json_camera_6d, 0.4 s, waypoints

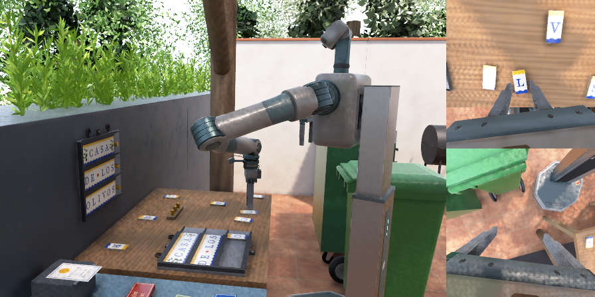R 478 -38 2079, -2 98 18, -56 14 -82, 128. L 116 247 1580, -2 98 18, 0 -18 98, 46. Base. Camera 1367, 1 -98 -18
{"right": {"position": [0.478, -0.038, 2.079], "rotation": [0.829, 0.115, -0.548, -0.560, 0.138, -0.817], "gripper": 0.128}, "left": {"position": [0.116, 0.247, 1.580], "rotation": [-1.000, -0.016, 0.002, 0.004, -0.179, 0.984], "gripper": 0.046}, "base": [0.000, 0.000, 0.000]}

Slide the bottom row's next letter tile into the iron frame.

{"right": {"position": [0.478, -0.038, 2.079], "rotation": [0.829, 0.115, -0.548, -0.560, 0.139, -0.817], "gripper": 0.128}, "left": {"position": [0.113, 0.258, 1.581], "rotation": [-1.000, -0.017, 0.010, 0.012, -0.182, 0.983], "gripper": 0.046}, "base": [0.000, 0.000, 0.000]}
